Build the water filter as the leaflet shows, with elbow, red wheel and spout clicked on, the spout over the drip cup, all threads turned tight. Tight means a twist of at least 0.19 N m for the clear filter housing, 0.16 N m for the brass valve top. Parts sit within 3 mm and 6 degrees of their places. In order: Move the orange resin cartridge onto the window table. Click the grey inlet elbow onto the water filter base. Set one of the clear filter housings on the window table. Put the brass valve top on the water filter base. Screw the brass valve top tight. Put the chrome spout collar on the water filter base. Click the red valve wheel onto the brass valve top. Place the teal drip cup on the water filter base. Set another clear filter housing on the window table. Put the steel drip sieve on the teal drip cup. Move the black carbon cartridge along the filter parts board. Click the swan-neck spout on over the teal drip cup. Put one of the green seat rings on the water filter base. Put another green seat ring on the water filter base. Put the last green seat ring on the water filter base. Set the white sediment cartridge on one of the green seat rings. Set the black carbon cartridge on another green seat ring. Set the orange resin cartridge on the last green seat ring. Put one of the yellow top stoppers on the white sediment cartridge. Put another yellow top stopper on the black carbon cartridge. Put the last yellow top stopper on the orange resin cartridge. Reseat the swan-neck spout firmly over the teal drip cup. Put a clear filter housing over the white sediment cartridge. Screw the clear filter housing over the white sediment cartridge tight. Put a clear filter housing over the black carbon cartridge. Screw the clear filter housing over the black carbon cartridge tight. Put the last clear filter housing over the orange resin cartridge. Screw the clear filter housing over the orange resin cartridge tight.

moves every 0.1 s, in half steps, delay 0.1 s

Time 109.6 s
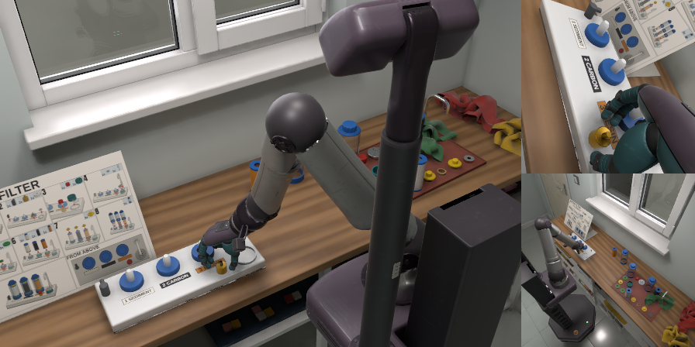C538 R465752486500600501402500519044t515518624i524578625m506576625r490540561l479540555e509624444

R508500498497356499500i500498500r500500502
R511500499497356499500r500500502l501499502
R511500499497354499500l500500501e453554547
R509500500499356498500e449556531
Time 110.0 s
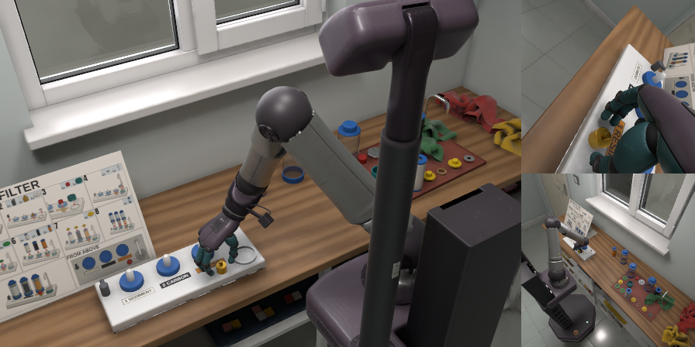C538 R465752486499600501420500440044t515517624i524576625m506576626r490540565l479538558e504629457

R507500501498376497500l500501501e454550516
R505500502498402497500
R504500500499440498500l500501501
R503498501500470500500l500500501
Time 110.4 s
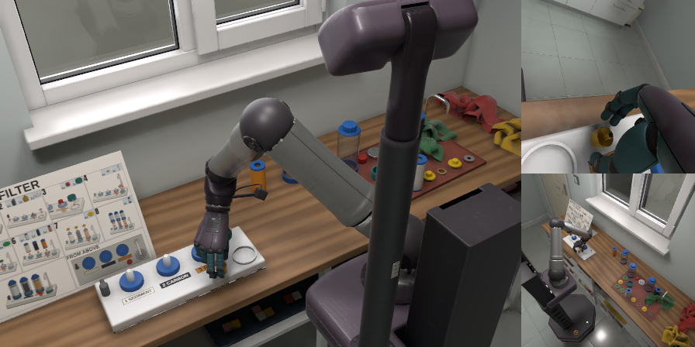C538 R466752486500600501483501401043t515517624i524576625m506576626r490540566l479539559e497637461

hold
hold
hold
R502500499t500505500i500496500m500495500
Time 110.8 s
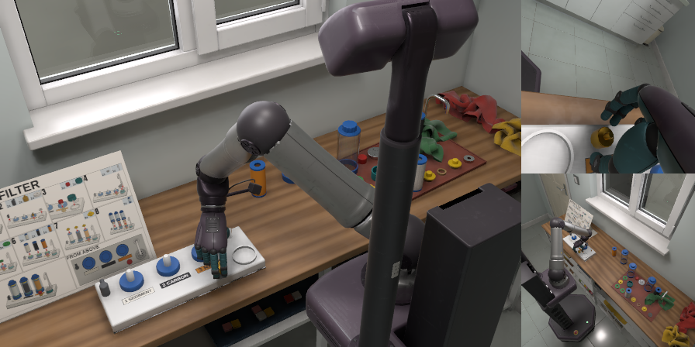C538 R466752486500600501496501400043t515517624i524576625m506576626r490540566l479539560e496638461

R502502499
Ri500496500m500495499
R502502499t500504500i500496500m500495500
R502502499i500496500m500495500
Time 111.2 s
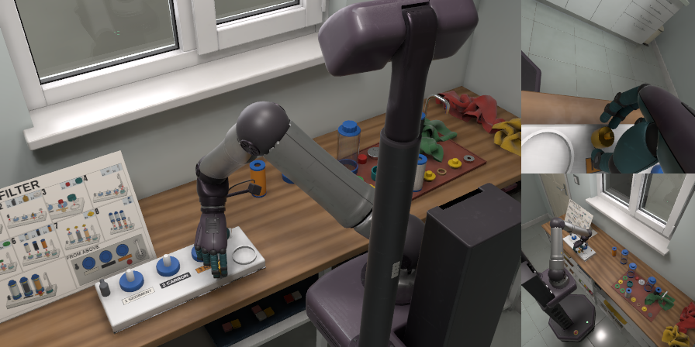C538 R466752486500600500496500400034t515522624i524571625m506571625r490540566l479539560e496638461

Rt500503500i500496500m500496500
R502502499t500503500i500496500m500495500
R502502499498504501500t500503500i500496500m500495500
R502500499498526501500t500504500i500496500m500495500
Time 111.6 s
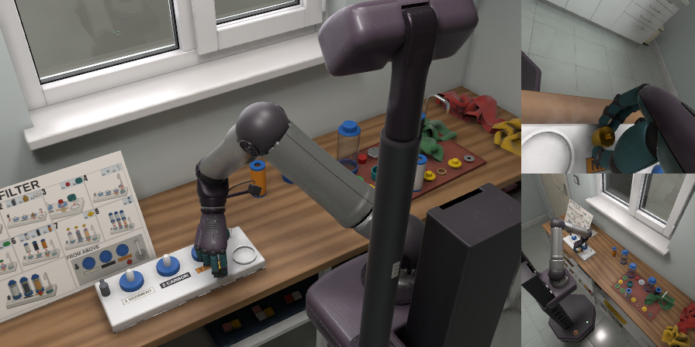C538 R466753486500600500496500400025t515525624i524566625m506565625r490540566l479539560e496639462

R504500500500554500500t500504500i500496500m501500500e512486498
R504498500500586500500t500499500i500496500m500501499
R502498499500610500500t500501500i500500501m500498499e532462484
R502498499500624500500t501513497i499495499m499491497r500500499l500500499
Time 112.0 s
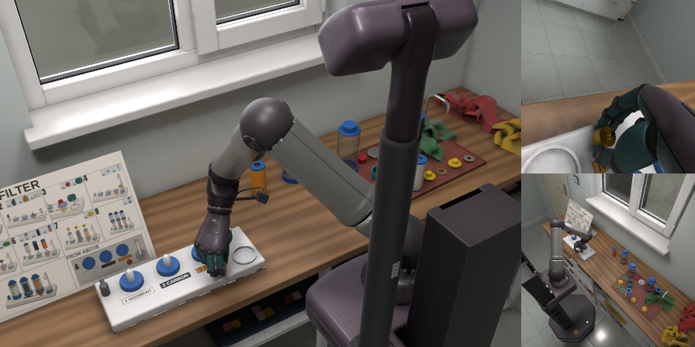C538 R466753486500600500462500407023t515526624i524563625m506565625r490540566l479539560e498636462

R502498499500628500500t503525492i498489496m499486495r500500497l501500497e540454469
R502498499500628500500t504535485i497484493m499483492
R501498502501628502500r500500497e539458451
R501496502503630501500i498485494m500483492r500500497l501500497
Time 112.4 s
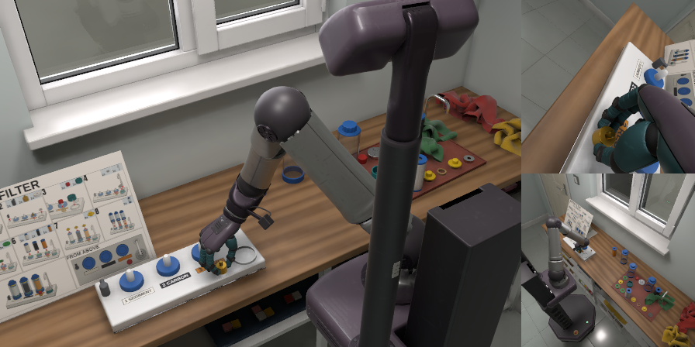C538 R465753486500600499409500459017t515529624i523561625m506562625r490540563l479539557e504629457

R501496502503630501500
R503496501502628499500r500500497
R504498500500622500500r500500497l500500498
R504498500500606500500e483520367
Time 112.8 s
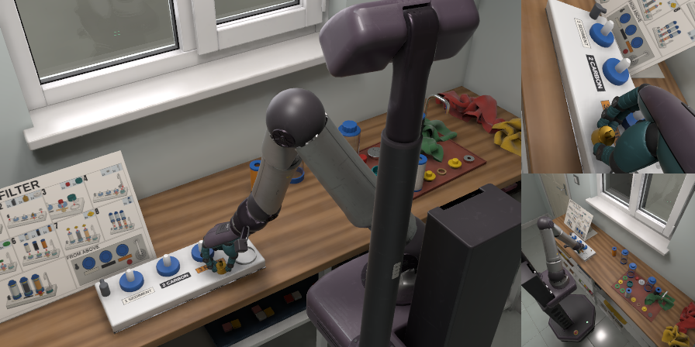C538 R465753486500600500406500533017t515529624i524561625m508562625r491540560l480539554e509624446

R503496498500584500500
R502496499503552501500m497482492r499501498l500501499e486526409
R502496499503526501500
hold
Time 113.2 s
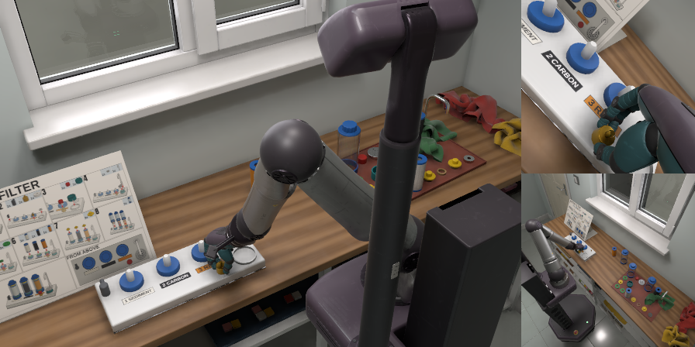C538 R465753486500600500431500572017t515530624i524561625m507563625r490540558l479540552e507627427

Rr500502499l500501499
hold
hold
R503496501t501519494i498491497m499489496e502500499
R503494501t500502500i500499500m500499500r500499500e502500499
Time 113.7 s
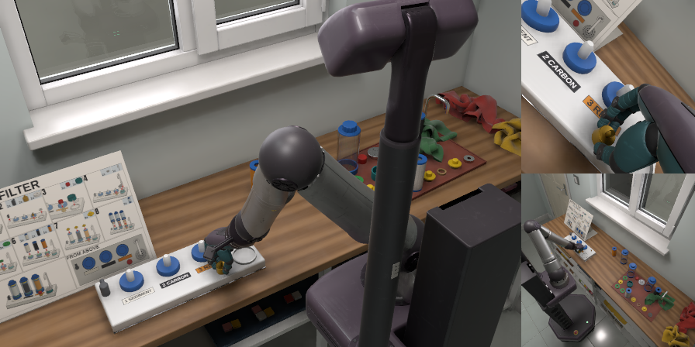C538 R465753486500600500433500574017t515530624i524561625m506563625r490542556l478541551e507628424

Rt500498500i500502500m500502500e503498498
R503494501500494500500t500496500i500504500m500504500
R503492501500472500500t500492499i500509499m500508499r500499502l500499502
R500492500500444500500t500488500i500513500m500512500r500500504l500499504
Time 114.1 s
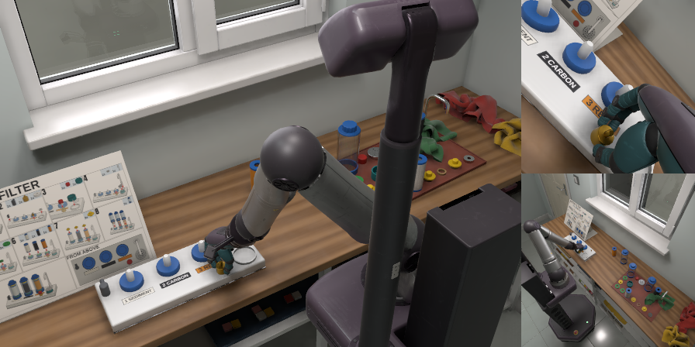C538 R466753486500600500431500573024t515527624i524565625m506566626r490541557l478541551e507628424

R500494500500414500500t500492500i499511500m500509500r500499503l500499503
R500496500500392500500i499505500r500500506l501499505
R501498497498378501500e494500609
R503498498497372499500i500499500l501500504
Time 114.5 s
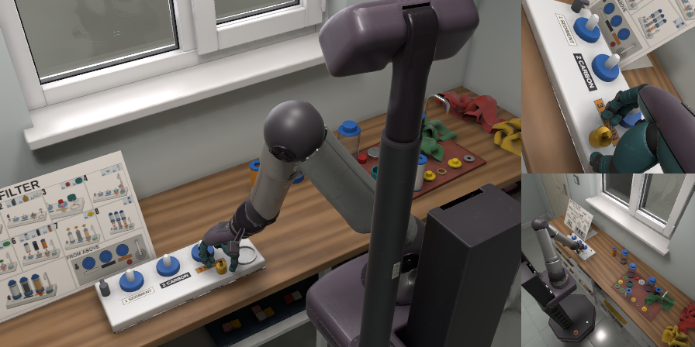C538 R465752486500600501405500530044t515517624i523577625m506576625r490540562l479539556e508624437

R507500496497370499500r500500502l500500502
R508500498497372499500r500500502e463538564
R508500498497372499500e456544552
R506500499499372498500e453550542
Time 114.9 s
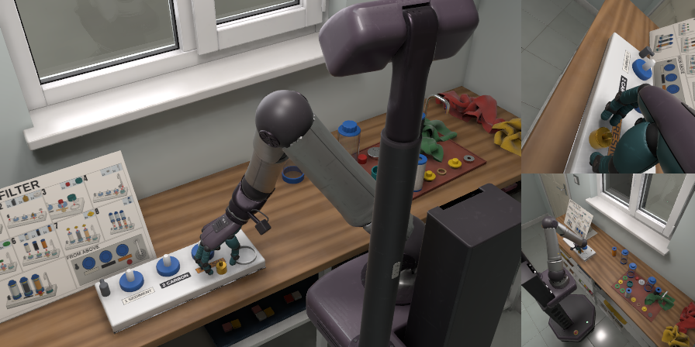C538 R465752486500600501414500448044t515517624i523576625m506576625r490540566l479539559e503629454

R506500499499370498500
R505500502497374499500e457550526
R505498502497392499500
R504498503499416498500
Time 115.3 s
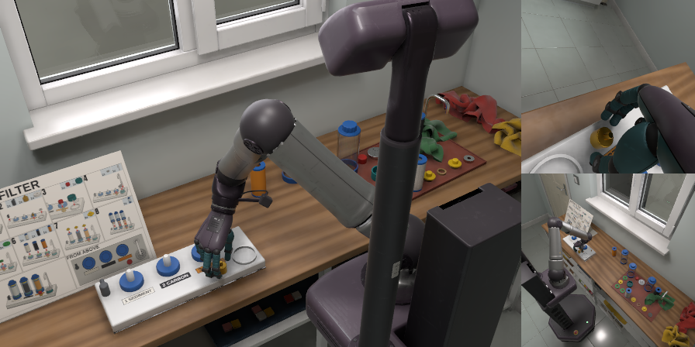C538 R466752486500600500471500404044t515517624i523576625m506576625r490540566l479539559e496637458

R503498501499450498500
hold
hold
R503500498500498500500
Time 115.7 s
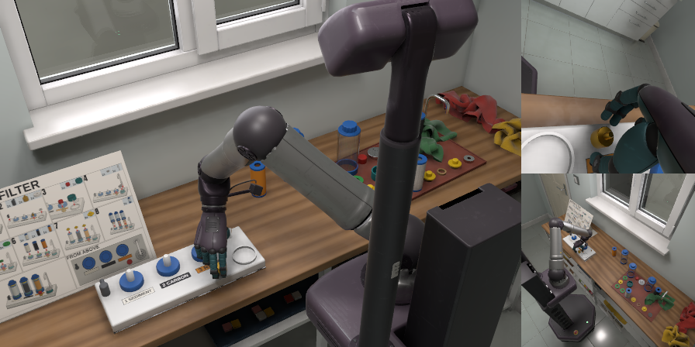C538 R466752486500600500492500400044t515517624i523576625m506576625r490540566l479539559e494639459

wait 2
Rt500505500i500495500m500495500
R502500499
R502502499m500495500
Rt500503500i500496500m500495500
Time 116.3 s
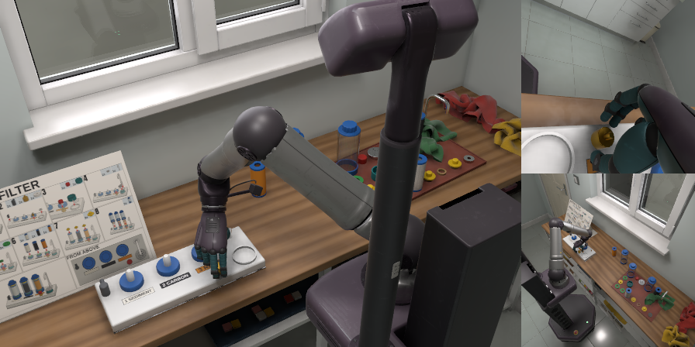C538 R466752486501600500493500400037t515520624i523572625m506573625r490540566l479539559e494639459

R502502499t500503500i500496500m500495500
R502502499i500496500m500495500
Rt500503500i500496500m500495500
R502502499500504500500t500503500i500496500m500495500
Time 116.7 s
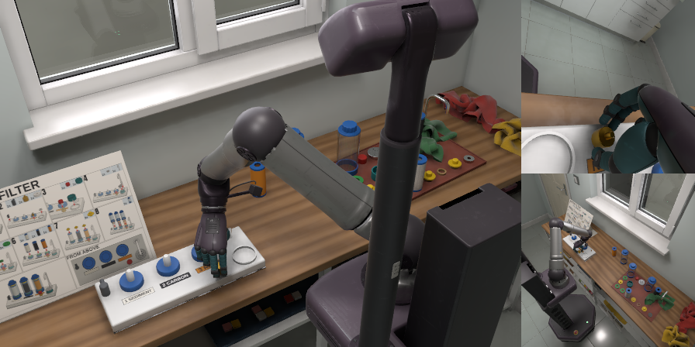C538 R466753486501600500493500400028t515524624i523568625m506567625r490540566l479539559e494640459

R502502499500528500500t500503500i500496500m500495500e503496498
R503500501500558500500t500503500i500496500m500499499
R503498501501592502500t500504500i500495500e525470491
R503498501501616502500t500499500i500495500m500500499
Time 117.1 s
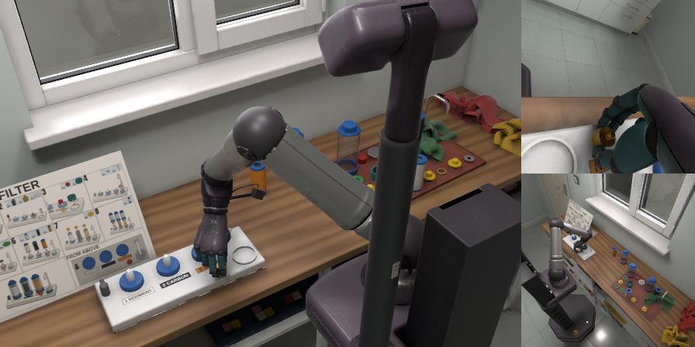C538 R465753486501600500479500402022t515526624i523563625m506564626r490540566l479539559e495639459

R502498499501630502500t500505499i500498499m500496499e539452471
R502498499500634500500t502517495i498492497m500490496r500500498l500501498
R501498502500636500500t503530489i497488495m499485494r500500497l501500497e542454452
R501498502501632502500t504534486i497484494m499483493l501500497
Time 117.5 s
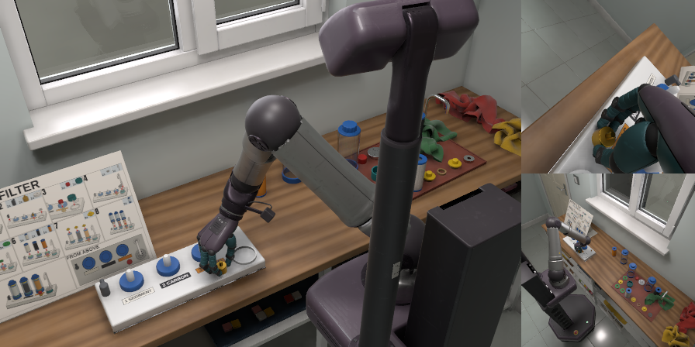C538 R465753486500600499414500449019t515528624i524561625m506563625r490540565l479539558e503629454

R503496501503614501500r500500497l501501498
R505496502502588499500i497484494r500500497l500500498
R505496502500554500500l500500498
R504496500500526500500t503529488i497485494m500485493r500500497l500500498
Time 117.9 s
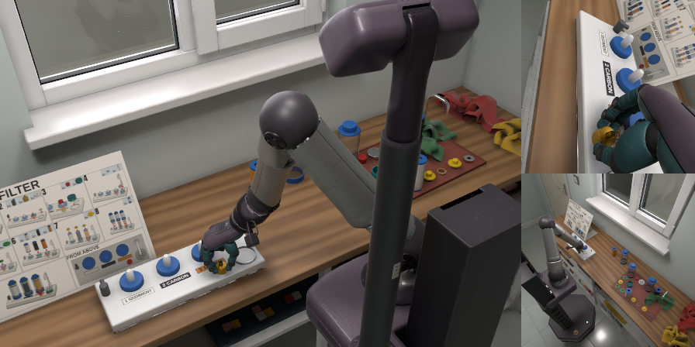C538 R465753486500600500400500506017t516530624i524561625m506562625r491540562l479540556e507625447

Rt503530487i498484493l500501498
Rt503532486i498483493m500483492r500501497l500501498
Rl500501498
hold
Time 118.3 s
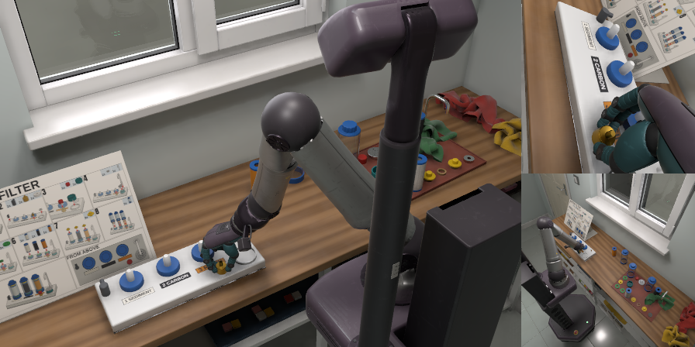C538 R465753486500600499402500518017t516530624i524561625m507563625r491540559l479540553e508625445

R503496501500510500500r499501499l500501499
R503496501500534500500
R503496501500552500500
R503496501502558499500r500501499
